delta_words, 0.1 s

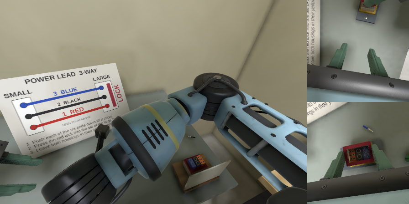R -147 356 175, -23 79 57, 95 5 31, 59. L -301 305 118, 34 89 32, 34 20 -92, 46. Base. Camera 424, 0 59 81, 100 0 0

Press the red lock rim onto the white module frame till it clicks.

R down 4 away 2 tipnear 2 tipright 2 close 11 L right 0 B500500500
